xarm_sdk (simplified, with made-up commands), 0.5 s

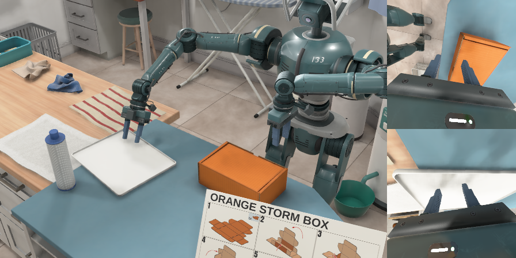R 580 -489 27, 50 9 -86, -17 98 0, 50. L 423 98 182, 1 -1 -100, 100 -3 1, 50. Base. Camera 1574 720 1086, -63 -55 -55, -64 77 -4
right.set_servo_cartesian([580.4, -489.4, 27.1, 180.0, 30.7, -170.0])
right.set_gripper_position(385)
left.set_servo_cartesian([422.8, 98.4, 182.5, 179.6, 0.3, 88.5])
left.set_gripper_position(387)
base.move(0.0, 0.0, 0.0)

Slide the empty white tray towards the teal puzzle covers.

right.set_servo_cartesian([597.8, -464.5, 16.1, 180.0, 31.0, -170.6])
left.set_servo_cartesian([422.8, 98.3, 182.4, 179.6, 0.3, 88.5])
base.move(-0.1, 0.0, 0.0)
